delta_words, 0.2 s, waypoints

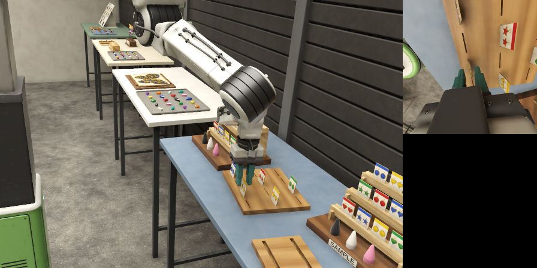R 169 607 1092, 0 100 0, 98 0 21, 24. Base. Camera 671, 2 38 92, 100 -5 0

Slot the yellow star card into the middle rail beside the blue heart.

R right 0 tipaway 0 close 24 B500500500
